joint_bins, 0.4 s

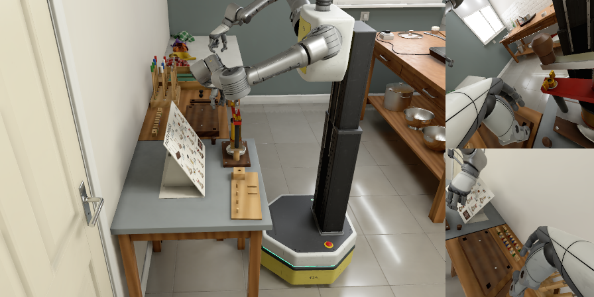R joints -4 105 -11 133 75 -34 27, 496 -420 372, 0 0 -100, 91 42 0, 20, tips 16 26 122, 17 76 123, 7 47 80, -11 43 71. L joints 67 32 -73 101 102 -63 -54, 505 -44 221, -1 0 -100, 60 80 0, 41, tips 14 -22 134, 26 -79 136, 6 -79 135, -11 -44 71. Torso joints 855. Base. Camera 521 1701 1007, -2 -86 -51, -100 3 0

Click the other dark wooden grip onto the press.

128 129 129 128 129 129 128 48 128 128 128 128 128 128 128 128 128 128 128 128 107 112 117 91 113 147 114 100 128 128 128 128 128 128 128 128 128 128 128 128 127 128 128 128
